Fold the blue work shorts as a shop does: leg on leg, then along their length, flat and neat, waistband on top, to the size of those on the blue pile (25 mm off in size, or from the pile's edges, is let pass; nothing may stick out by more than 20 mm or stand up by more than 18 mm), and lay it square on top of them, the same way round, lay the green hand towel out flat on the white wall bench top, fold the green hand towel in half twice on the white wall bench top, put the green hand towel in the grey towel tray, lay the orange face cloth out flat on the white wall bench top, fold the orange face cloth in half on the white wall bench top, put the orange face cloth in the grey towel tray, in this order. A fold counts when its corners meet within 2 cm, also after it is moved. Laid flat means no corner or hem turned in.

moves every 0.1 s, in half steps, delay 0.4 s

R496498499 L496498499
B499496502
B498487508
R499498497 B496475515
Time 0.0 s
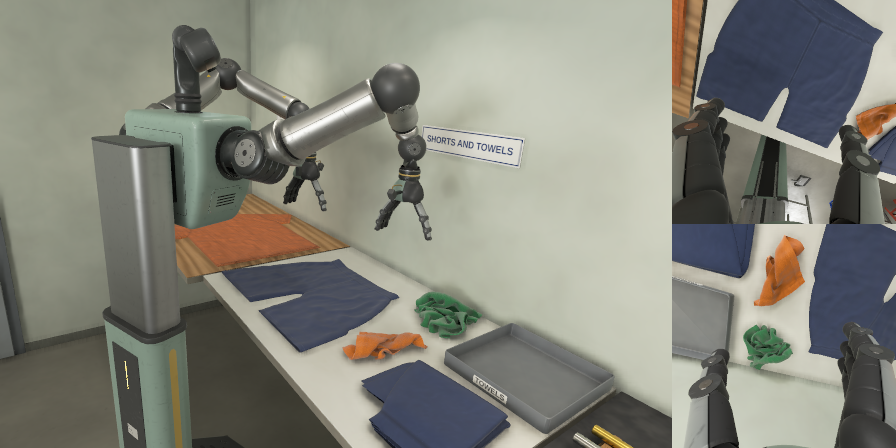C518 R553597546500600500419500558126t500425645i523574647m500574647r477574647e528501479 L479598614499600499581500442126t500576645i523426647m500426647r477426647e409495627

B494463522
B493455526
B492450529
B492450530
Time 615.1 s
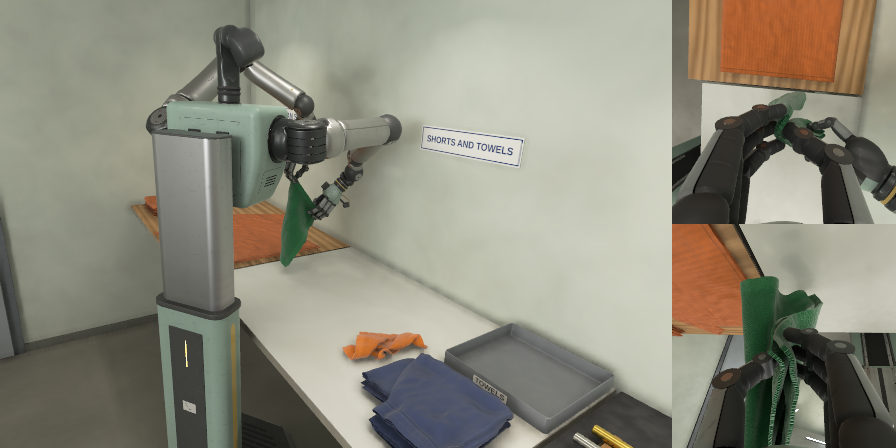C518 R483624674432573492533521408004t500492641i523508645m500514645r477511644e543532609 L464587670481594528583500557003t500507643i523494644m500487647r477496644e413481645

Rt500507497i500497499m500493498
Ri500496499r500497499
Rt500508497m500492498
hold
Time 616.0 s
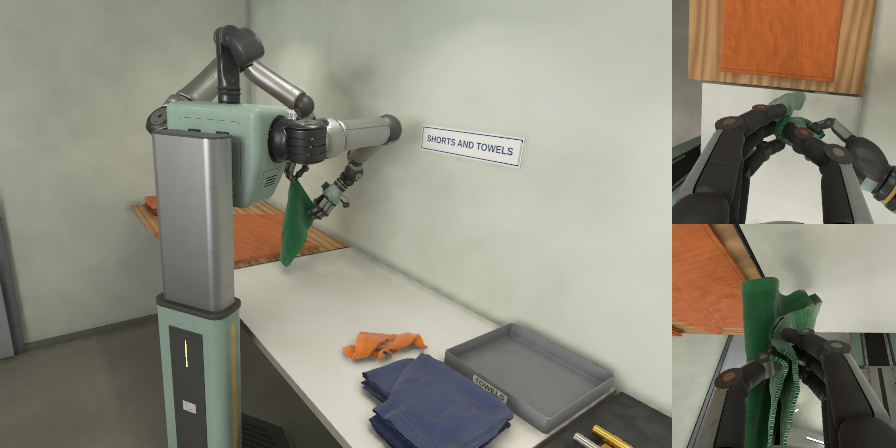C518 R483624674432573492533521408004t500493643i523505645m500514647r477508645e543532609 L464587670481594528583500557003t500507643i523494644m500487647r477496644e413481645

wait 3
R499498497
R499498496499500497500 L496498499500498500500
R504496495499502496500 L499498497
R506496494499504496500 L499500497499496497500
R512494491498506495500 L501500498497494497500
R515492488498508493500 L501500498497494497500
R517490487498510489500e509478488 L501502496497494497500
R520490486496512488500 L501502496498492495500
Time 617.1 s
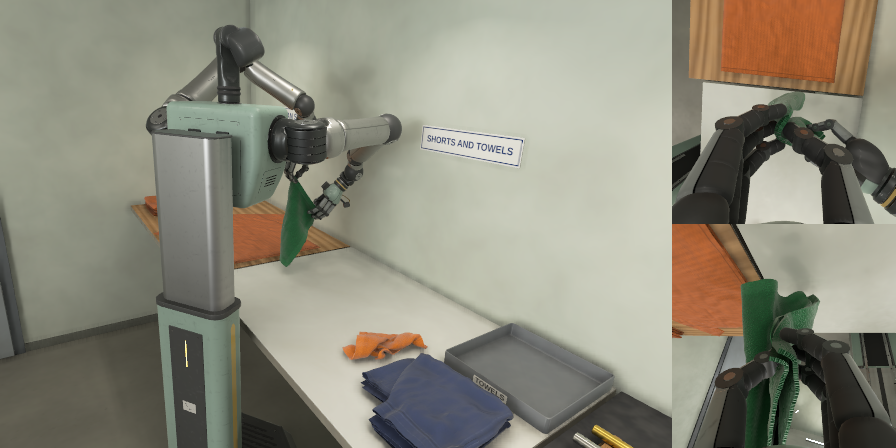C518 R484624674433574492532520407004t500493643i523505645m500514647r477508645e543531608 L464587670480594528582500558003t500507643i523494644m500487647r477496644e413482646

R523488483496512488500 L501502496498490495500i500502500e501506504
R524486481497512486500 L501502496496488494500
R526484482497514484500 L503504497496488494500
R526486482497514486500 L503504497496490494500t500491496
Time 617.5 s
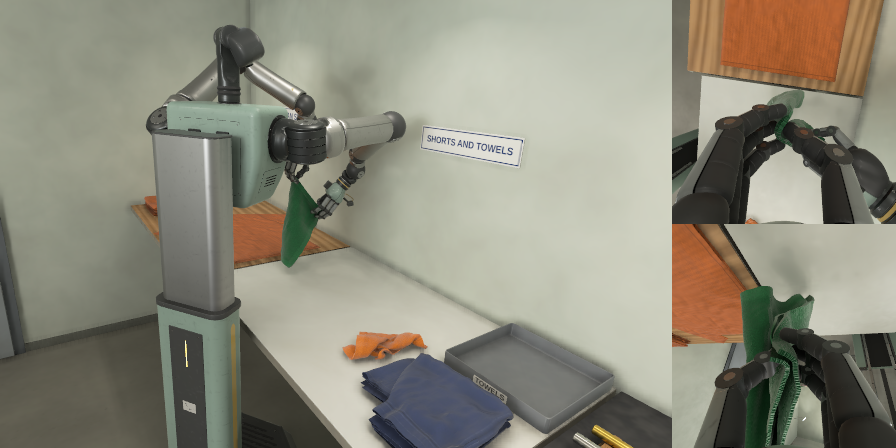C518 R488623672437577495528517405004t500493643i523505645m500514647r477508645e545529605 L465588670481595525579499561003t500507643i523494644m500487647r477496644e412483647

R524484481497514486500 L503504497496490494500
R524484481495514485500 L503506497496488494500
R521482482495514483500 L503506497496488494500
R521482482495516483500 L503506497496488494500m500511496
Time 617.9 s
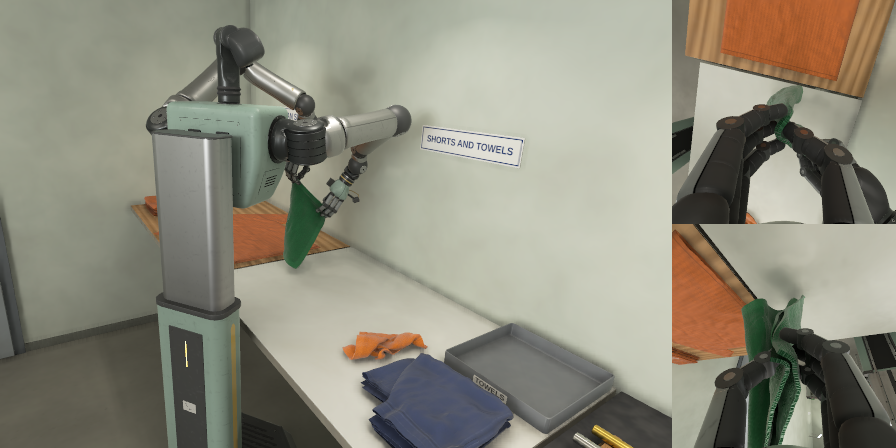C518 R494620668445583499520511403004t500493642i523504645m500514647r477508644e549524600 L467589669483596521574498568003t500507643i523495644m500487647r477496644e412484648

R519482482497516486500 L501508496496488494500
R519484482497514486500 L502508494496488494500
R519484482495514485500 L504508495496490494500
R517482483495514483500 L503510497496490494500
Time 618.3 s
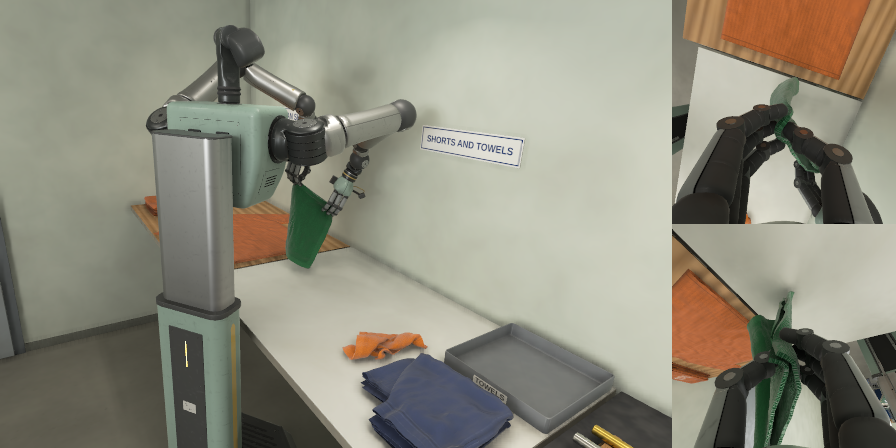C518 R500617665454589501510507401004t500493642i523504645m500514647r477508644e551519596 L468591669485598516568498574003t500507643i523495645m500487647r477496644e411486651

R517482483495514483500 L503512499496488494500
R515482482497514486500 L503510497498488495500
R512484483497514486500 L501512496498488495500
R512482483495516485500e491476501 L502512494496488494500
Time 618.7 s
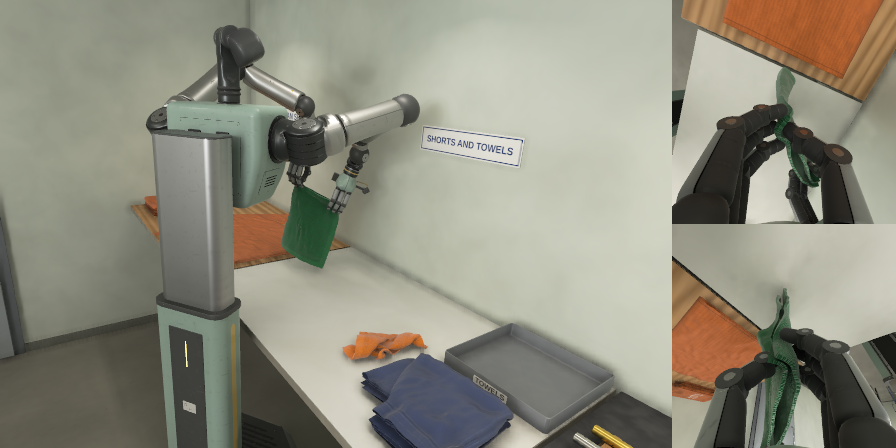C518 R505614661464593503499503400003t500493642i523504645m500514647r477508644e552515592 L470593668488599512561498579003t500507643i523495645m500487647r477496644e410488654

R512482483495516485500 L503512497496488494500
R512482485495514483500 L503514497496488494500
R508484484497514484500 L501514496496488492500
R507484486497514486500 L501514498496490494500
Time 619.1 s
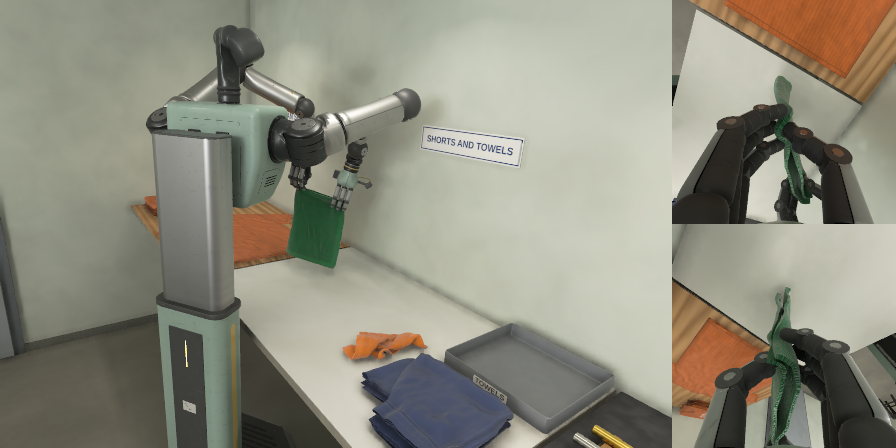C518 R509611658475597504489501401003t500493642i523504645m500514647r477508644e552511590 L471596667491599508553498584003t500507643i523495645m500487647r477496644e409491657

R507484486497512486500 L501514496496490494500
R504484489496510488500 L501512498498490495500
R502486488497510490500r500497499 L499510497497492497500
R502490490497510490500 L499508497499494497500
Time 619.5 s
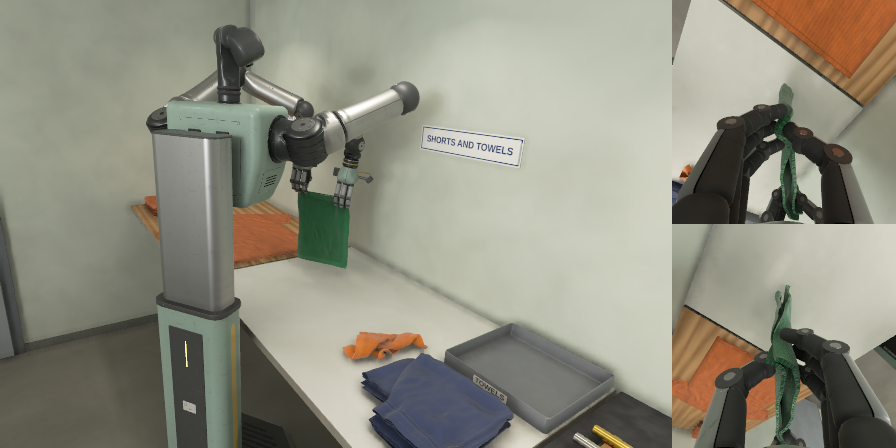C518 R512607654488599503476500403003t500493642i523504645m500514647r477508645e550506589 L473599667496600504545498590003t500507643i523495645m500487647r477495645e407496661

R501492492498508493500 L499506497499494497500
R500492494498504495500 L496506499
R499494496499502497500 L496504501500498500500
R499496497501502498500 L494502500500498500500
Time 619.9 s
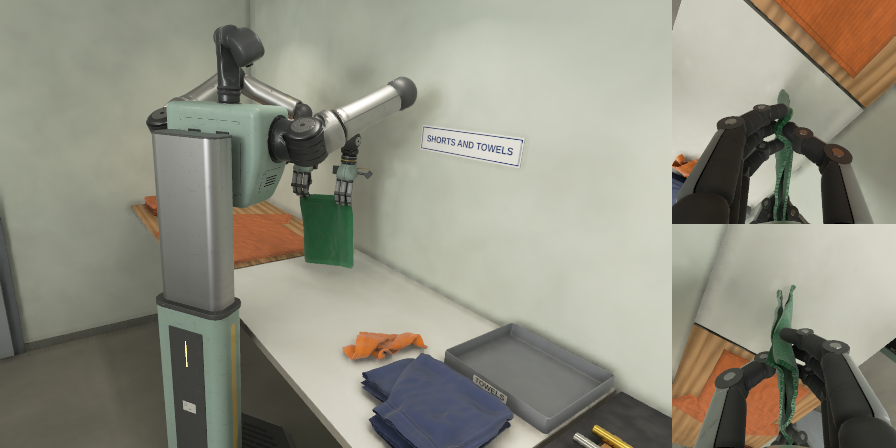C518 R514605652495600501469500405003t500493642i523504645m500514647r477508645e549503590 L474602666498600501539500592003t500507643i523495645m500487647r477495645e406498663

R499496497501502498500
hold
hold
hold
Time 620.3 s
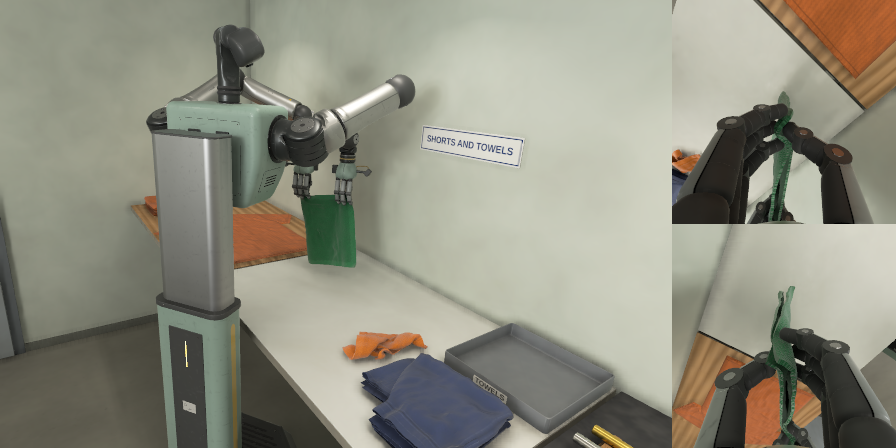C518 R514604651499600500465499406003t500493642i523504645m500514647r477509645e547502591 L475603666500600500536500593003t500507643i523495645m500487647r477495645e406499663

hold
hold
hold
hold
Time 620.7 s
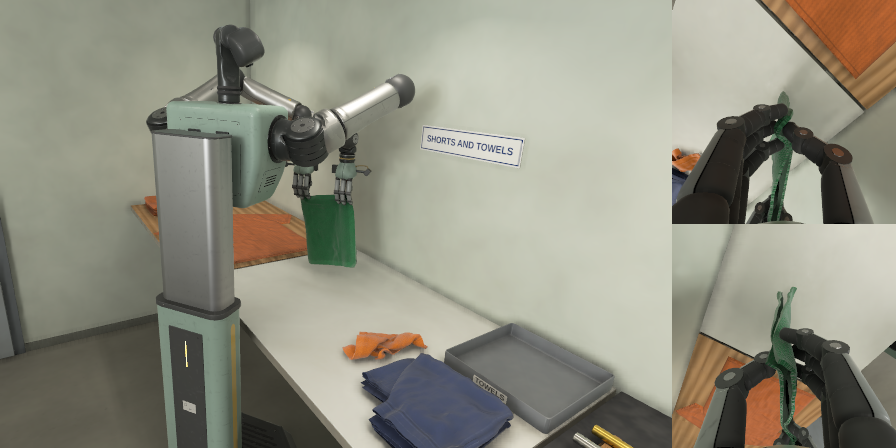C518 R514603651500600500464500407003t500493642i523504645m500514647r477509645e547502591 L475603666500600500536500593003t500507643i523495645m500487647r477495645e406499664

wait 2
R494498500 L489498500
R485498501 L480498501
R473496503 L469496504
R462496505 L459496507
R456496505 L455496507e468490506
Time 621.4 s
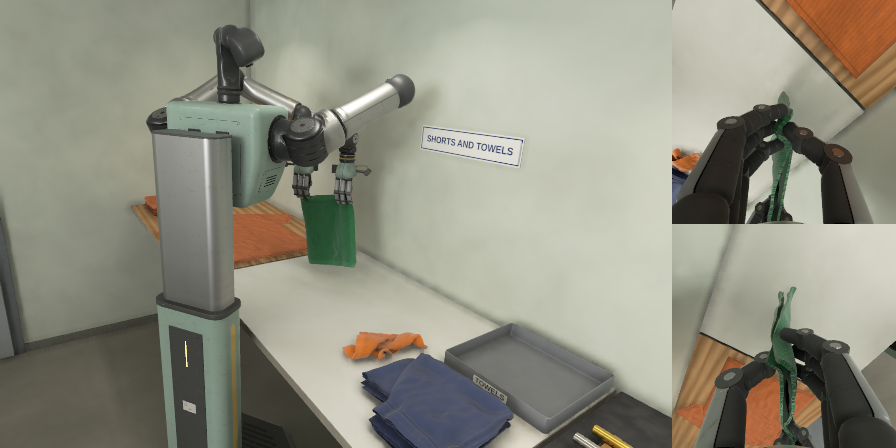C518 R514603651500600500464500407003t500493642i523504645m500514647r477509645e547502591 L475603666500600500536500593003t500507643i523495645m500487647r477495645e405499664

R453496506 L453496506e466488505
R453496506 L453496506
R453496506e476494525 L456496505
R456496505e477496523 L457498506
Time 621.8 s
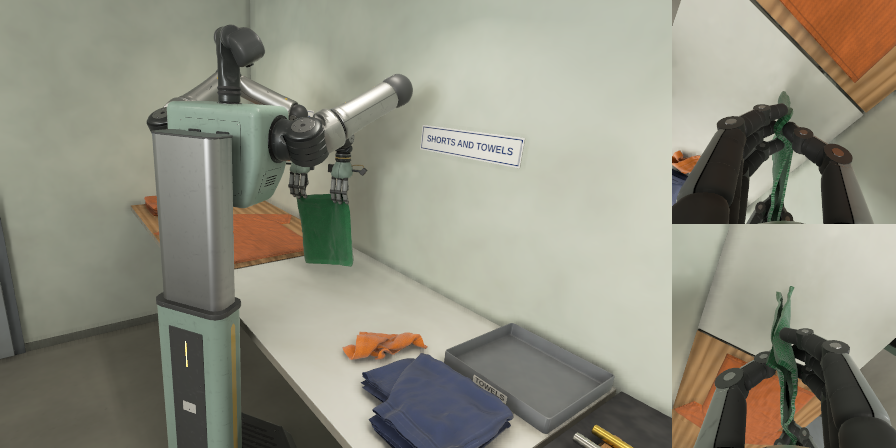C518 R509603652500600500464500407003t500493642i523504645m500514647r477509645e545502594 L470603667500600500536500593003t500507643i523495645m500487647r477495645e401499665

R460496505e479498522 L460496505
R469498504 L469496504500500500500
R478498503 L480498501
hold
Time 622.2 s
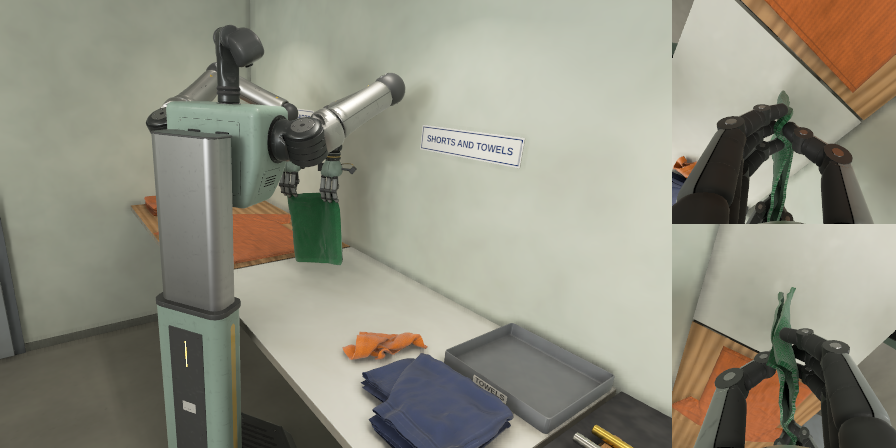C518 R500603654501600500464500407003t500493642i523504645m500514647r477509645e540501599 L461603669500600500536500593003t500507643i523495645m500486647r477495645e393496667

hold
L499498497
hold
R497498497
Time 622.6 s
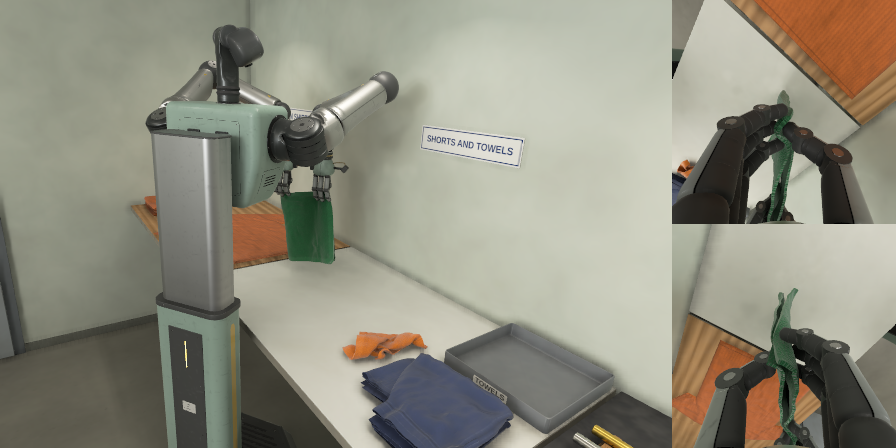C518 R493602655501600500464500407003t500493642i523504645m500514647r477509645e537500603 L454602670500600500536500593003t500507643i523495645m500486647r477495645e387496668

R497498497500502500500
B495503495
B487507487
B478512477
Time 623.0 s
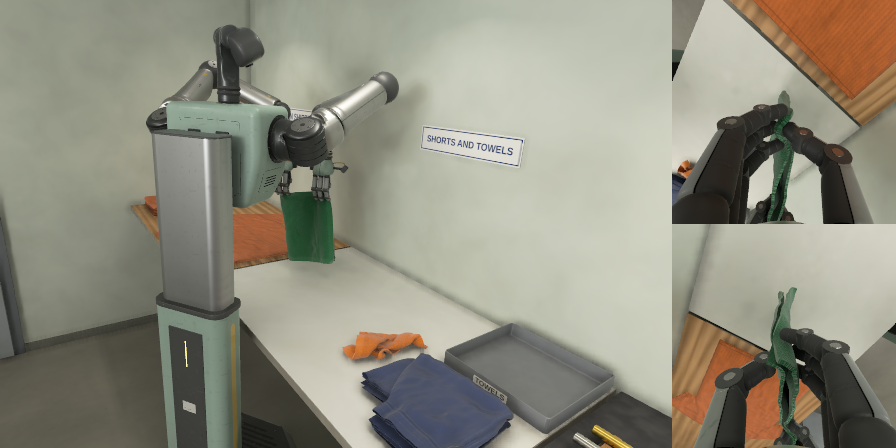C518 R493602655500600500464500407003t500493642i523504645m500514647r477508645e536500603 L454602670500600500536500593003t500507643i523495645m500486647r477495645e387496668

B470517469
B462521462
B455525454
B451529449
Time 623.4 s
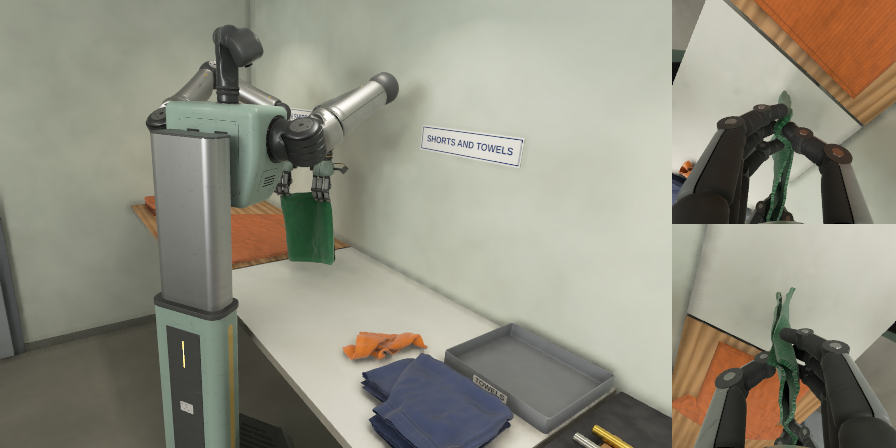C518 R493603653500600499462499408003t500493642i523504645m500514647r477508645e535500599 L455603669500600500538500593003t500507643i523495645m500486647r477495645e387496667

B447532444
B444534440
B443534439
B443534440
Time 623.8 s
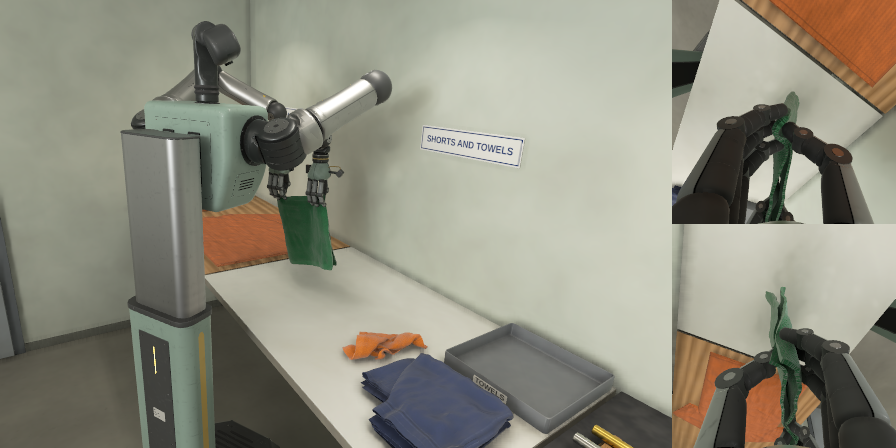C518 R489602632500600500452500412003t500493642i523504645m500514647r477508645e525500575 L452602652500600500548500588003t500507643i523495645m500486647r477495644e385495659

B443534440
B447532443
B451529448
B456526454
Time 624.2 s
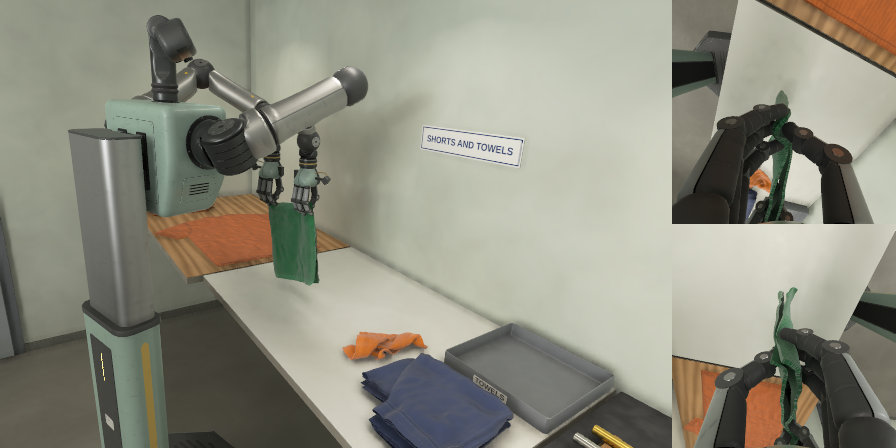C518 R478602603500600499437500422003t500493642i523504645m500514647r477508645e504500540 L446602629500600500563500578003t500507643i523495645m500486647r477496644e381496647

B462522460
B469518467
B477513476
B486508485
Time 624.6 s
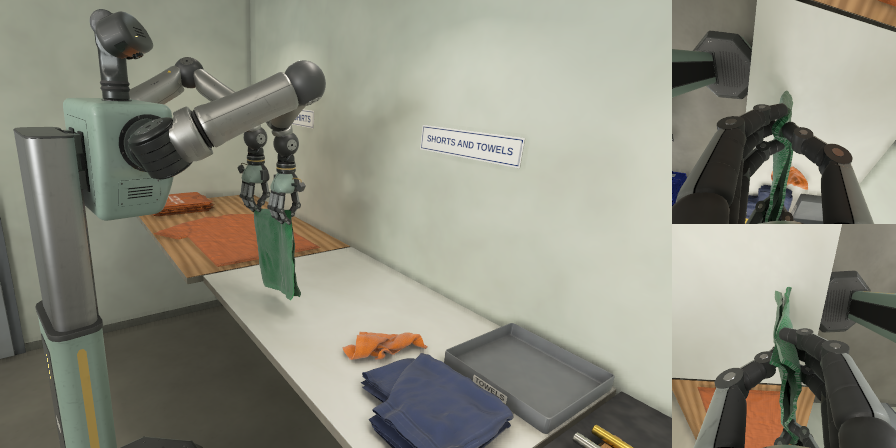C518 R463602576500600500424500435003t500493642i523504645m500514647r477508645e477500510 L435602607500600501575500566003t500507643i523495645m500486647r477496644e375496637

B494502494
hold
hold
hold
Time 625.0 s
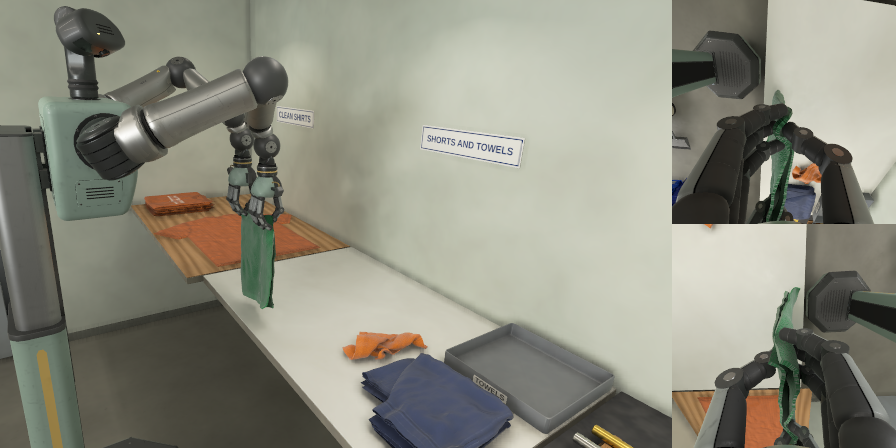C518 R451602562500600500418500443003t500493642i523504645m500514647r477508645e459500495 L427602596500600500582500558003t500507643i523495645m500486647r477496644e371496631

hold
hold
hold
hold
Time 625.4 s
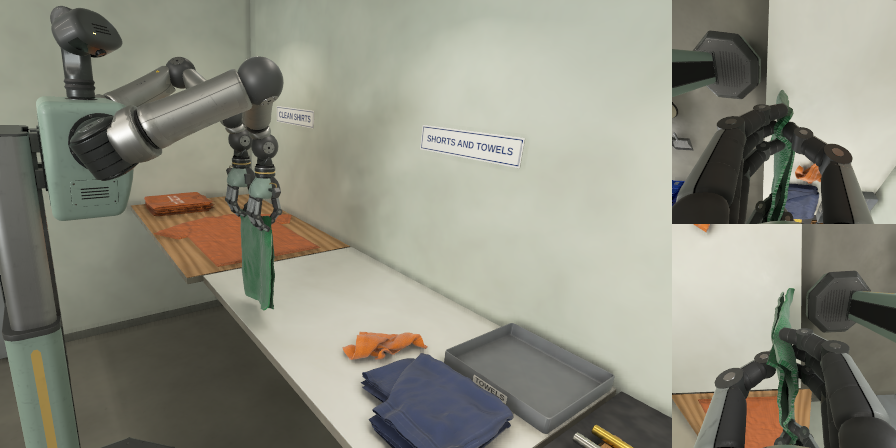C518 R451603561500600499417499444003t500493642i523504645m500514647r477508645e458500493 L428603595500600500582500557003t500507643i523495645m500486647r477496644e371496631

hold
hold
hold
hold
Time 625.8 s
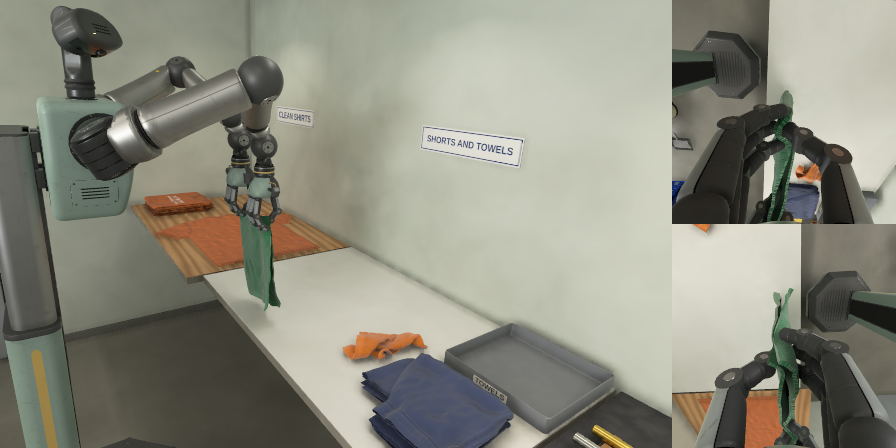C518 R451602560500600500417500444003t500493642i523504645m500514647r477508645e458500493 L427602595500600500582500557003t500507643i523495645m500486647r477496644e370496631

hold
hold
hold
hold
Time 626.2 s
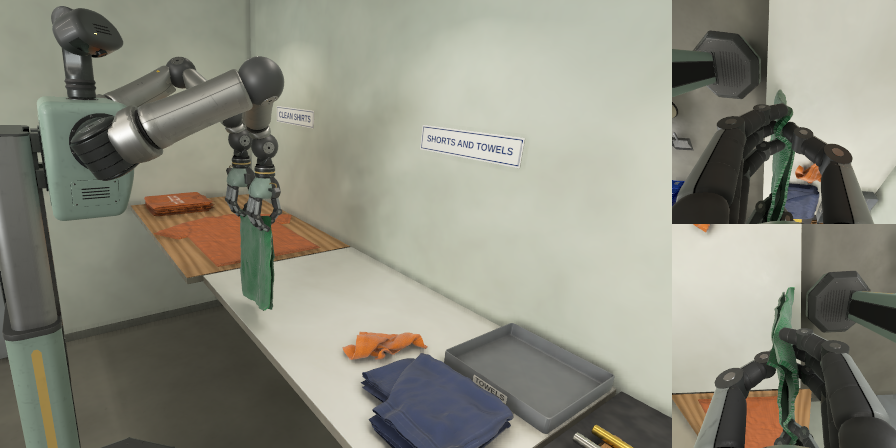C518 R451602560500600499417499444003t500493642i523504645m500514647r477508645e458500493 L427602595500600500582500557003t500507643i523495645m500486647r477496644e370496631

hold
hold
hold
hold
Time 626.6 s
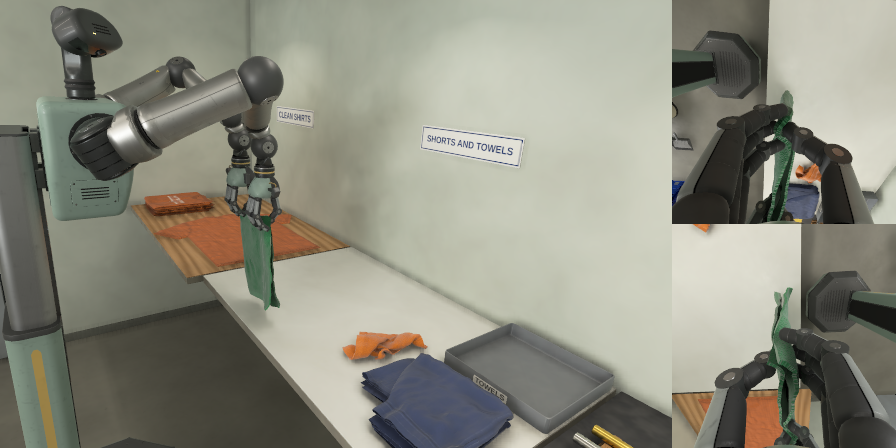C518 R451602560500600499417500444003t500493642i523504645m500514647r477508645e458500493 L427602595500600500582500557003t500507643i523495645m500486647r477496644e370496631

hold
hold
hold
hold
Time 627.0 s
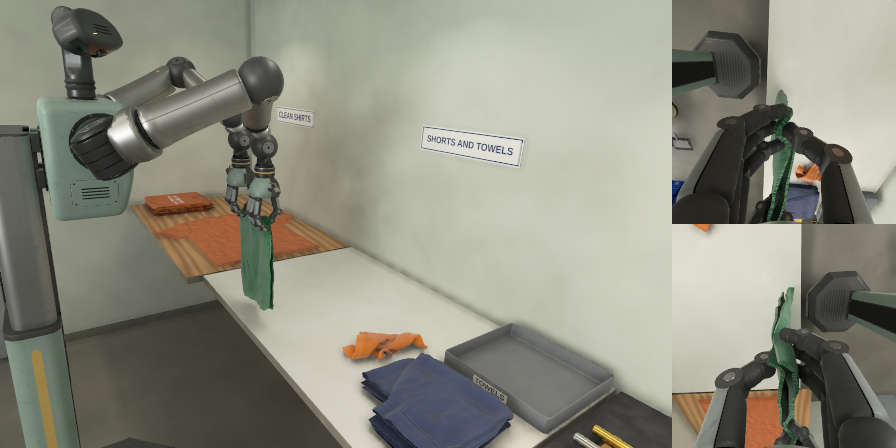C518 R451602560500600499417500444003t500493642i523504645m500514647r477508645e458500493 L427602595500600500582500557003t500507643i523495645m500486647r477496644e370496631

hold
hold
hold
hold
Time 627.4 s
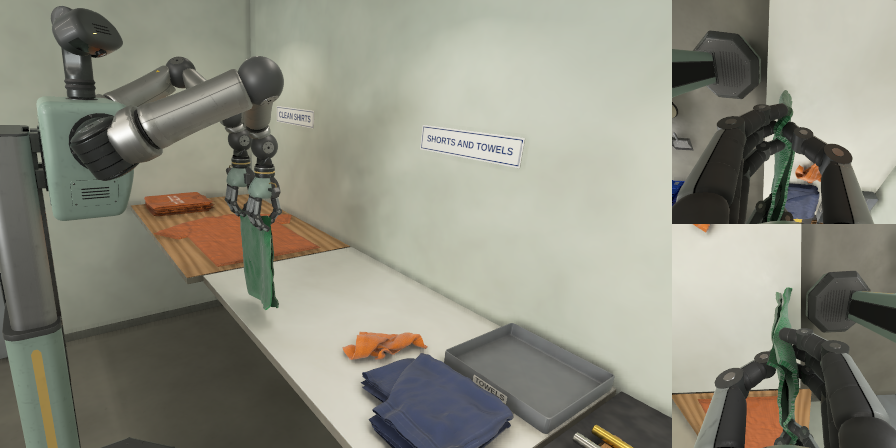C518 R451602560500600499417500444003t500493642i523504645m500514647r477508645e458500493 L427602595500600500582500557003t500507643i523495645m500486647r477496644e370496631

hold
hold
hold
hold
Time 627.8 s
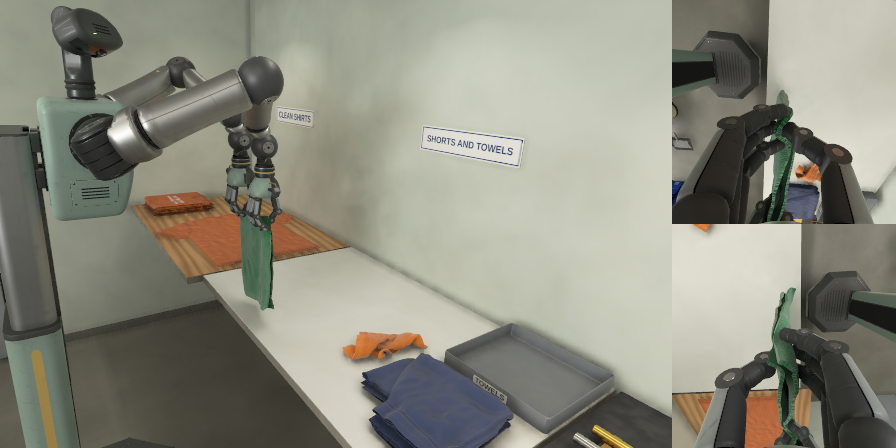C518 R451602560500600499417500444003t500493642i523504645m500514647r477508645e458500493 L427602595500600500582500557003t500507643i523495645m500486647r477496644e370496631

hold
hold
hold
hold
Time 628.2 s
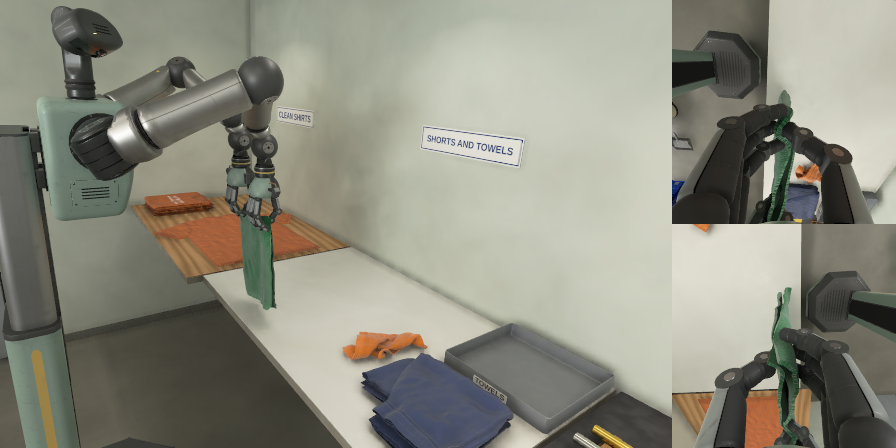C518 R451602560500600499417500444003t500493642i523504645m500514647r477508645e458500493 L427602595500600500582500557003t500507643i523495645m500486647r477496644e370496631

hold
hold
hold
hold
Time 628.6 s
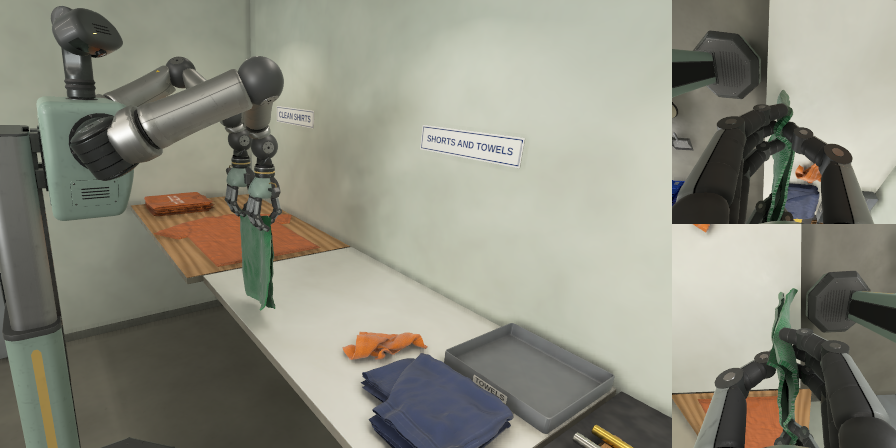C518 R451602560500600499417500444003t500493642i523504645m500514647r477508645e458500493 L427602595500600500582500557003t500507643i523495645m500486647r477496644e370496631

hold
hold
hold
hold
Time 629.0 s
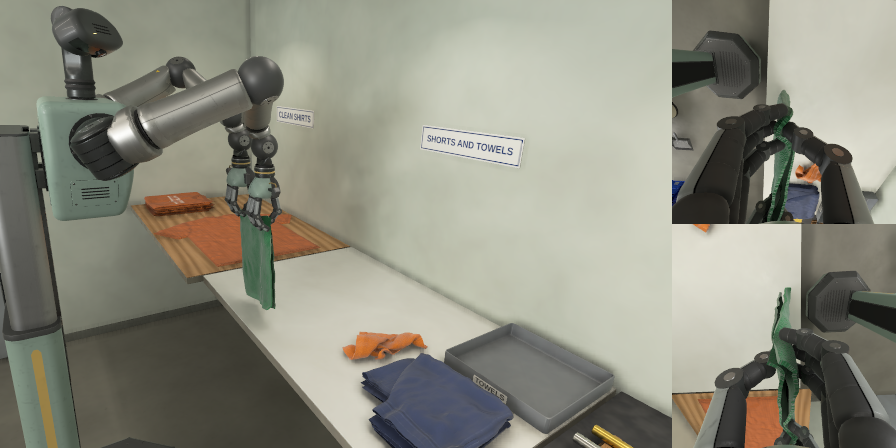C518 R451602560500600499417500444003t500493642i523504645m500514647r477508645e458500493 L427602595500600500582500557003t500507643i523495645m500486647r477496644e370496631

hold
R494496498500502500500 L499500497498502499500
R491494497501504498500 L499502496497504497500
R492490497499504497500 L499504496493504495500
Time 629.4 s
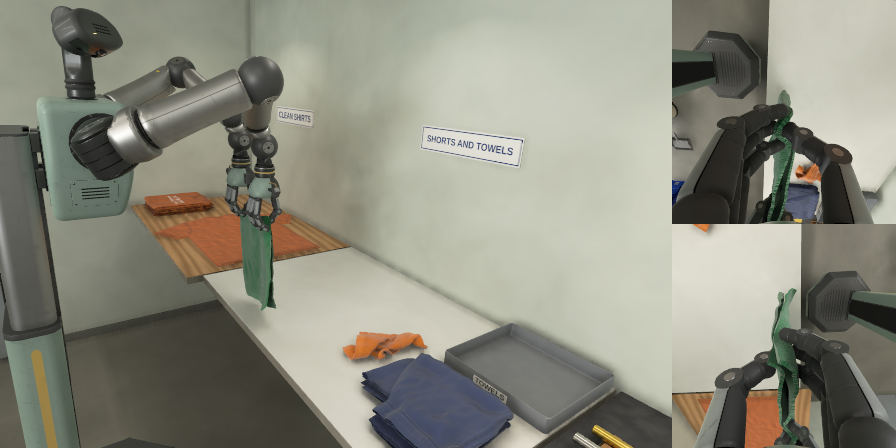C518 R451602560500600499417500444003t500493642i523504645m500514647r477508645e458500493 L427602595500600500582500557003t500507643i523495645m500486647r477496644e370496631

R494486498496502499500 L499506497491502495500
R496482501495500496500 L498508499488500491500
R497478501495500496500 L498510499484500490500
R497474501493500495500 L498512499483500488500
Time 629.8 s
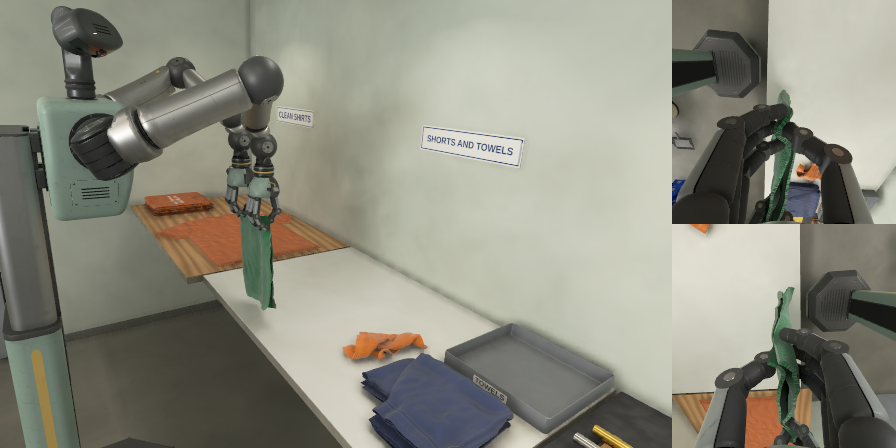C518 R450602560500600500417500445003t500493642i523504645m500514647r477508645e457500493 L428603594501600499583500556003t500507643i523495645m500486647r477496644e370496631

R496472501493500495500 L499512496481500487500
R495470502493500495500e479474522 L500514494479500486500
R495470502491500495500e473468527 L502514494479500486500
R494470504491500495500e470470530 L501514492479500486500
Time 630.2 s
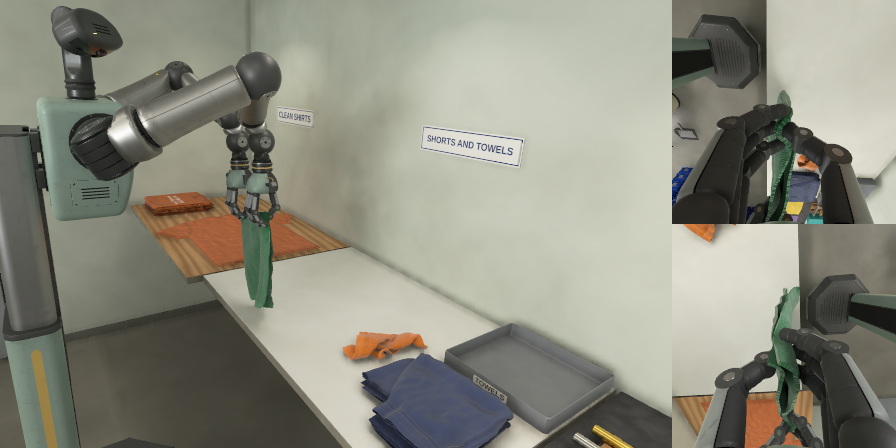C518 R450599560502600496416500445003t500493642i523504645m500514647r477508645e456498495 L428605594506599490584500555003t500507643i523495645m500486647r477496644e366500638

R494472504491500495500e471472528 L503514491478500486500
R494474504494500494500e475478527 L503514491479500486500
R494474504494500494500 L504512489481500487500
R494478504493500495500 L504512489483500488500
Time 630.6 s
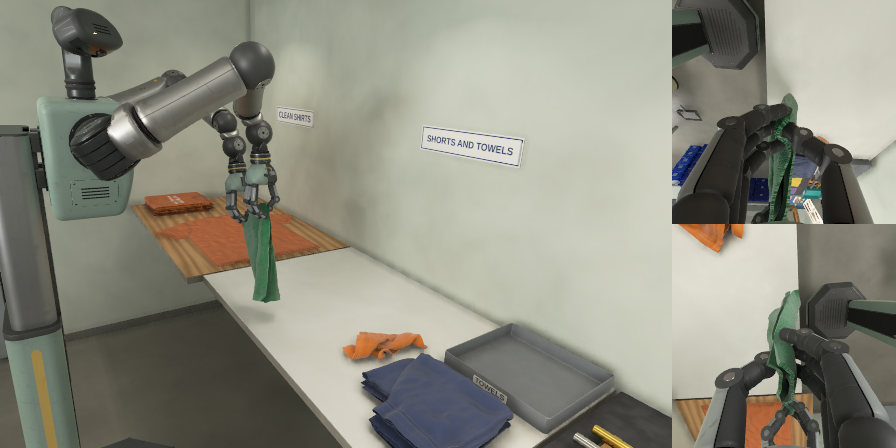C518 R449592561506599490416500445003t500493642i523504645m500514647r477508645e450490501 L429608592518595473583500555003t500507643i523495645m500486647r477496644e357509649

R494480504494500498500e490500522 L504510489485500488500
R494482504494500498500e493504519 L503508491486500491500
R496486501497502497500e492500516 L503506492489500494500
R498490499499502497500 L500504494493500495500
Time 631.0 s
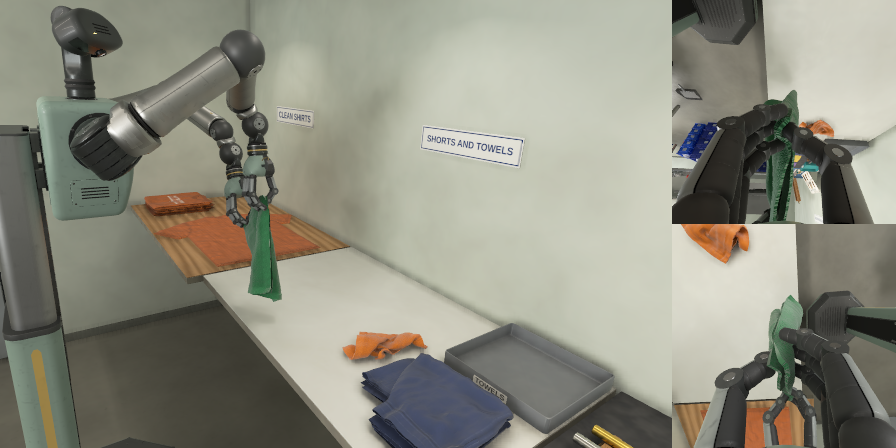C518 R448587562510598485416500445003t500493642i523504645m500514647r477508645e446486504 L430610590526588461584500555003t500507643i523495645m500486647r477496644e352515653

R498492499 L500504494497500497500
R497496497 L499502497500500500500
R500500494 L498500499503500503500
R503504492502500501500 L495496502507500505500
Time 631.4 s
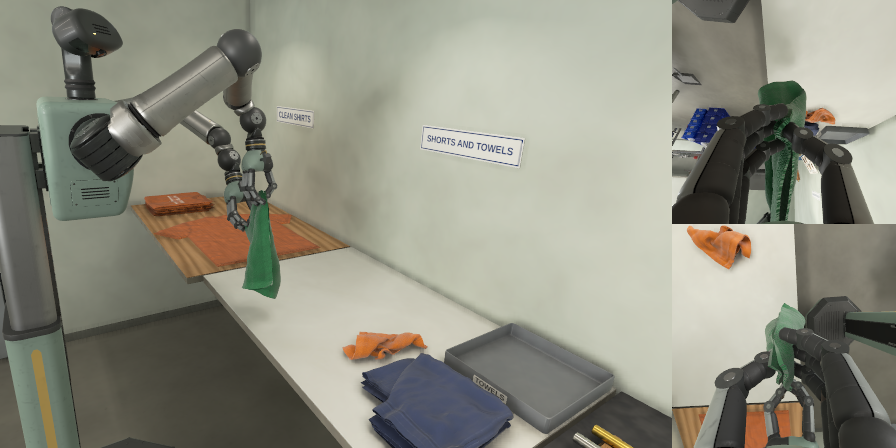C518 R448584563513597480416500446003t500493642i523504645m500514647r477509645e443486509 L432612588532581451584500555003t500507643i523495645m500486647r477496644e347522657

R503506492503500503500 L494496504511500506500
R502510490505500504500 L494494504514500509500
R504514489508500503500 L494490506515500512500
R504516489509500503500 L494488506519500513500
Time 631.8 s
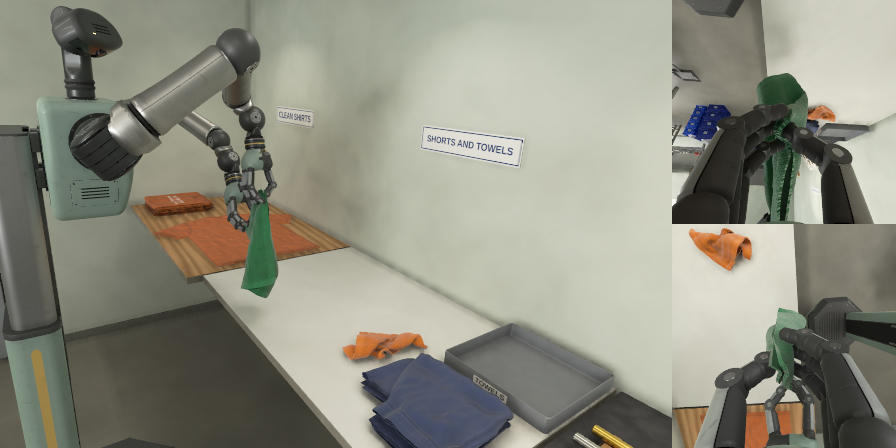C518 R448584563513597480416500446003t500493642i523504645m500514647r477509645e443486508 L432612588532581451584500555003t500507643i523495645m500486647r477496644e348521657

R504520489509500505500 L491486507521500514500e534458470
R503522491509500505500 L491484507521500514500e536456466
R502524490509500505500 L493484508522500514500
R501524492509500505500 L494484506522500514500
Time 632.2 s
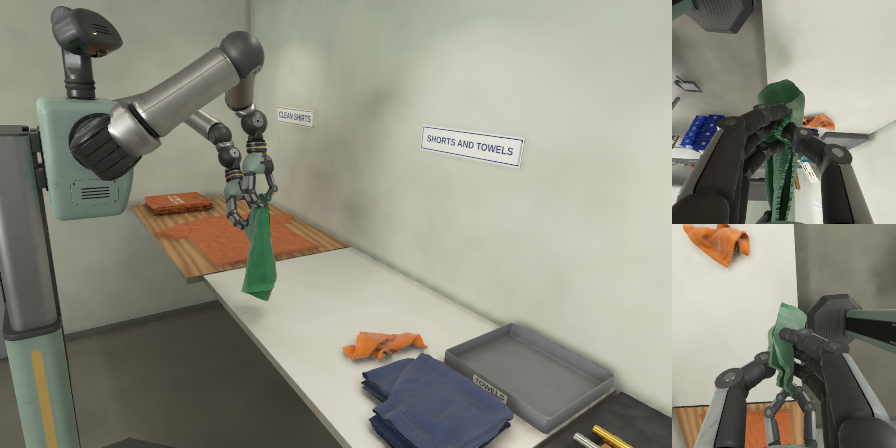C518 R448587562511598483416500446003t500493642i523504645m500514647r477509645e446487505 L431611590528586458584500555003t500507643i523495645m500486647r477496644e351517655

R503526492509500505500 L494482504522500514500
R502526494507500505500 L495484502521500514500
R499524496507500505500 L495484502519500513500
R497520497507500505500t500508497 L495484502519500511500
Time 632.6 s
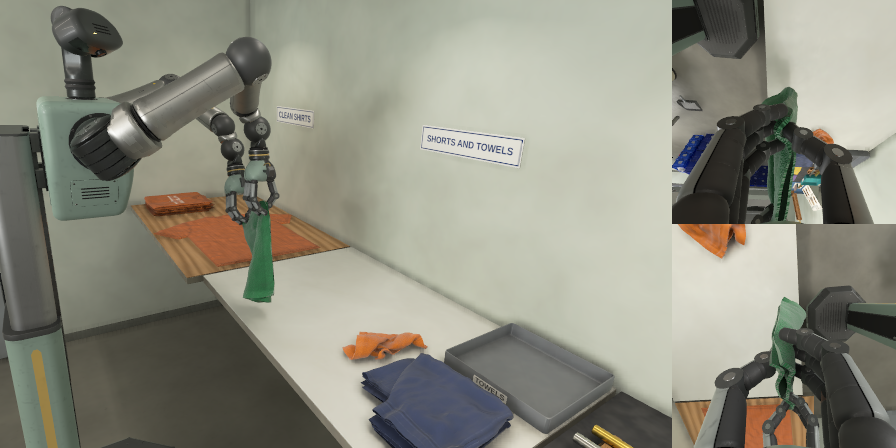C518 R449592561507599490416500446003t500493642i523504645m500514647r477508645e451491500 L429608592518594472583500555003t500507643i523495645m500486647r477496644e357508648

R498518499507498505500 L496486501517500511500
R499516497505498504500 L498488499514500509500
R496514499504500501500i500498499 L497490501510500508500
R497508501504500501500t500508496m500490497r500497499 L497494501507500505500
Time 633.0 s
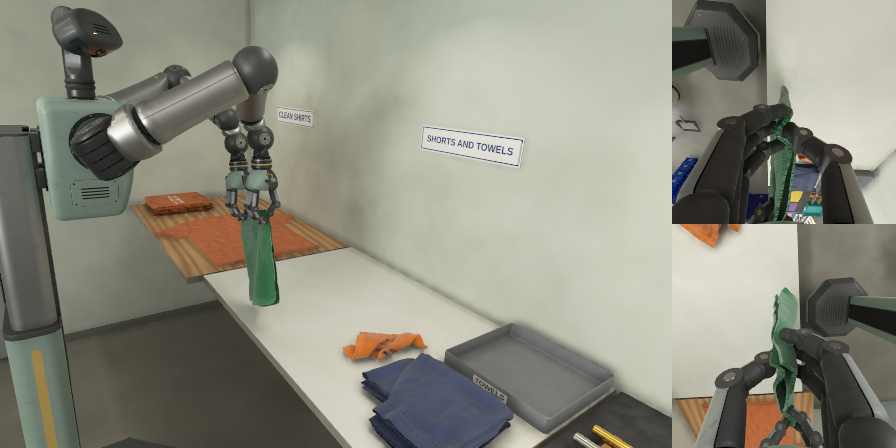C518 R450598560503600496416500446003t500493642i523504644m500514647r477508645e455497495 L428605594507599489583500555003t500507643i523495645m500486647r477496644e366499637

R497502501 L496496501506500502500
hold
R496500499
hold
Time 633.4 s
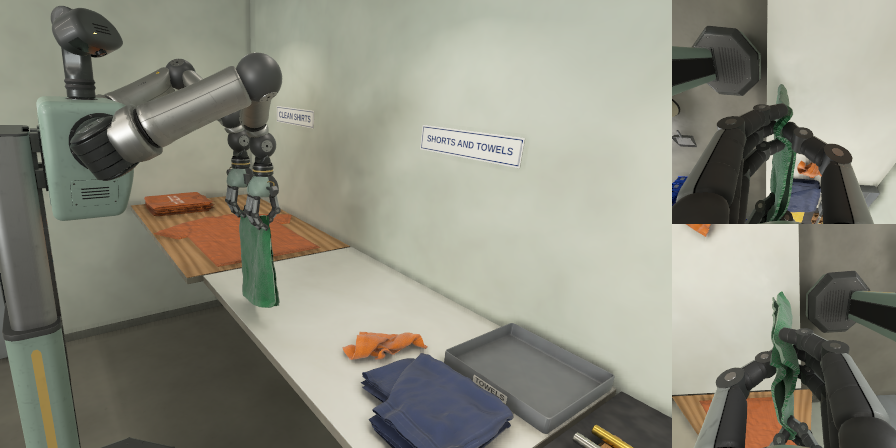C518 R450602560501600499416500445003t500494643i523504644m500514647r477508645e457499493 L428603594501600498583500555003t500507643i523495645m500486647r477496644e370497632

hold
hold
hold
L499498497
